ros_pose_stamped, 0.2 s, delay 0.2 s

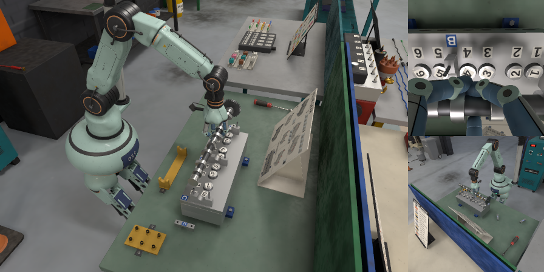R 465 20 217, -1 0 -100, 50 87 -1, 7, tips 0 -13 141, -5 -5 139, -14 5 146. Base. Camera 714 -770 945, -26 70 -66, 94 33 -2
pose: {position: {x: 0.4646, y: 0.0197, z: 0.2166}, orientation: {x: -0.258, y: -0.966, z: 0.003, w: 0.005}}
gripper: {position: 0.0075}
thumb: {thumb_x: 0.0000, thumb_y: -0.0130, thumb_z: 0.1413}
index: {index_x: -0.0047, index_y: -0.0051, index_z: 0.1391}
middle: {middle_x: -0.0143, middle_y: 0.0052, middle_z: 0.1459}
base: {forward: 0.0000, left: 0.0000, turn_left: 0.000}

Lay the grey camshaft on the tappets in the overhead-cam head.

pose: {position: {x: 0.4821, y: 0.0188, z: 0.1982}, orientation: {x: -0.259, y: -0.966, z: 0.003, w: -0.002}}
gripper: {position: 0.0174}
thumb: {thumb_x: 0.0000, thumb_y: 0.0004, thumb_z: 0.1327}
index: {index_x: -0.0240, index_y: -0.0141, index_z: 0.1195}
middle: {middle_x: 0.0195, middle_y: -0.0111, middle_z: 0.1188}
